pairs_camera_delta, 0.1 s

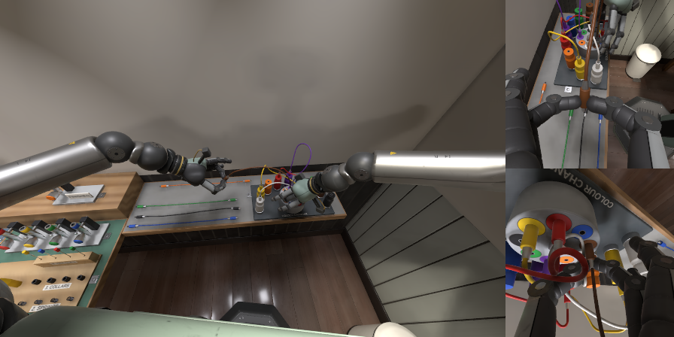R 139 108 690, -43 34 84, -71 45 -55, 0, tips 0 -7 143, 23 57 151, 0 9 146, -23 58 151. L -93 45 592, 77 33 55, 14 75 -64, 5, tips 0 6 129, 23 -79 145, 0 -17 130, -23 -89 140. Base. Camera 1514, 0 -69 -72

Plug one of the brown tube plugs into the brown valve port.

R: position x=+2 y=+11 z=+7 rotation rx=-1.1 ry=+0.5 rz=-0.5 thumb thumb_x=+0 thumb_y=+20 thumb_z=-11 index index_x=+0 index_y=-3 index_z=+0 middle middle_x=+0 middle_y=-33 middle_z=-20 ring ring_x=+0 ring_y=-4 ring_z=+0 | L: position x=+0 y=-1 z=+1 rotation rx=-0.1 ry=+0.0 rz=+0.0 grip=-5 thumb thumb_x=+0 thumb_y=-16 thumb_z=-13 index index_x=+0 index_y=+0 index_z=+0 middle middle_x=+0 middle_y=+27 middle_z=-18 ring ring_x=+0 ring_y=+0 ring_z=+0 | base forward=+0 left=+0 turn_left=+0.0
